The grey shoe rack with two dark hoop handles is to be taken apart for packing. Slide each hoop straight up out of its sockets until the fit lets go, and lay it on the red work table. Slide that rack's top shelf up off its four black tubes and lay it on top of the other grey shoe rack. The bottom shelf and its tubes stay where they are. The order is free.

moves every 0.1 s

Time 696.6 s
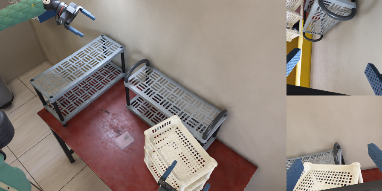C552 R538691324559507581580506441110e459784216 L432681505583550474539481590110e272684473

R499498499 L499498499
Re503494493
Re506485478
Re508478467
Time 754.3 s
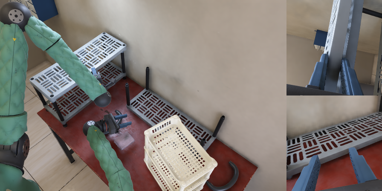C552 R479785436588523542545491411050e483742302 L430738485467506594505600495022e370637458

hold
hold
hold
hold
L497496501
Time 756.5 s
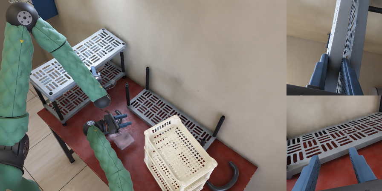C552 R479785436588523542545491411050e483742302 L429737488467492594493600506022e379635454

L498498500499500499500
L499499499498500497500
L499500499496500495500
L499500499496500494500
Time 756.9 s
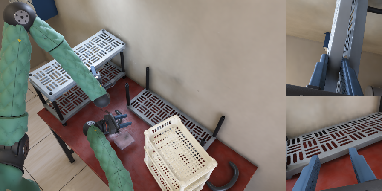C552 R479785436588523542545491411050e483742302 L429737488467497594497600502022e375635456

L499500499496500495500
L499500499497500496500
L499499499498500498500
L499499499498500499500
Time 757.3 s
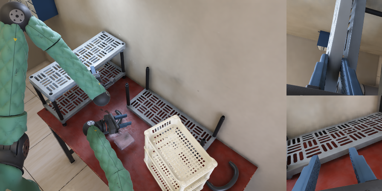C552 R479785436588523542545491411050e483742302 L429738489467502594503600498022e371636457

hold
hold
L499499499498500499536
hold
hold
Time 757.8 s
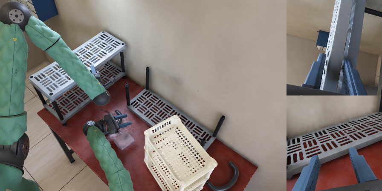C552 R479785436588523542545491411050e483742302 L429738489467503594503600498030e370636457

hold
hold
hold
L503498493500502500500
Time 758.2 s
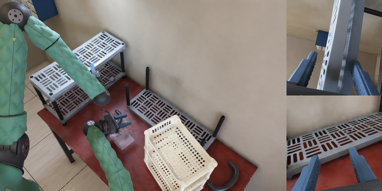C552 R479785436588523542545491411050e483742302 L429738488467504594504600496058e370636458

L510498484500505500500
L517498477500507500500e520503499
L521497476500507500500e523502498
L528492480500509500500e521500495
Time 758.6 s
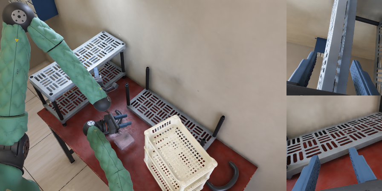C552 R479785436588523542545491411050e483742302 L436737480476505597503600496058e375636456

L538484488500511499500e517497493
L543479495500511499500e513496493
L542478498500510500500e505507506
L530484498500508500500e500515516
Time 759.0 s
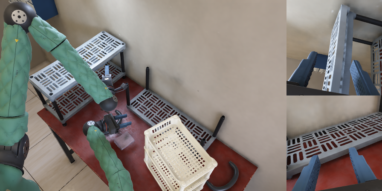C552 R479785436588523542545491411050e483742302 L454730478491505599503600495058e378634454

L514491499e501513514
Le504507507
hold
hold
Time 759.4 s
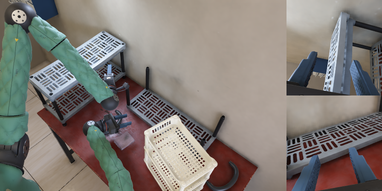C552 R479785436588523542545491411050e483742302 L456729478493505600503600495058e376637457

L499498499
hold
hold
hold
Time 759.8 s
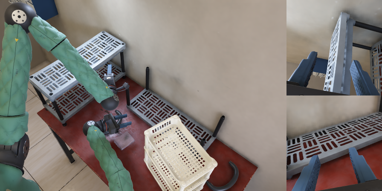C552 R479785436588523542545491411050e483742302 L456729478493505600503600495058e376637457

hold
hold
hold
hold
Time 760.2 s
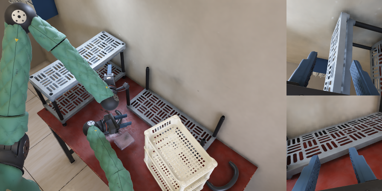C552 R479785436588523542545491411050e483742302 L456729478493505600503600495058e376637457

done
